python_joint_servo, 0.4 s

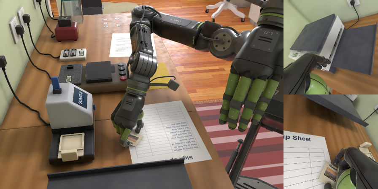R joints 29 94 -33 132 67 -55 39, 396 -347 1, -1 -1 -100, 99 16 -1, 28, tips 17 18 107, 16 77 107, 6 44 64, -10 41 58, -22 41 53. L joints 128 10 -81 94 90 -98 84, 423 -64 276, 0 0 -100, -100 0 0, 96, tips 15 12 123, 21 -106 124, 4 -106 125, -13 -107 122, -28 -104 102. Torso joints 311. Camera 852 42 577, -65 -50 -57, -60 80 -1
right.servo_j([0.509, 1.644, -0.576, 2.312, 1.162, -0.954, 0.686])
right.gripper.move(0.028)
right.move_thumb(0.017, 0.018, 0.107)
right.move_index(0.016, 0.077, 0.107)
right.move_middle(0.006, 0.044, 0.064)
right.move_ring(-0.010, 0.041, 0.058)
right.move_little(-0.022, 0.041, 0.053)
left.servo_j([2.230, 0.171, -1.421, 1.635, 1.578, -1.715, 1.474])
left.gripper.move(0.096)
left.move_thumb(0.015, 0.012, 0.123)
left.move_index(0.021, -0.106, 0.124)
left.move_middle(0.004, -0.106, 0.125)
left.move_ring(-0.013, -0.107, 0.122)
left.move_little(-0.028, -0.104, 0.102)
torso.move(0.311)

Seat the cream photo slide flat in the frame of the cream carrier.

right.servo_j([0.612, 1.501, -0.458, 2.293, 1.190, -1.251, 0.716])
right.gripper.move(0.013)
right.move_thumb(0.017, 0.022, 0.106)
right.move_index(0.017, 0.072, 0.106)
right.move_ring(-0.010, 0.042, 0.057)
right.move_little(-0.021, 0.041, 0.053)
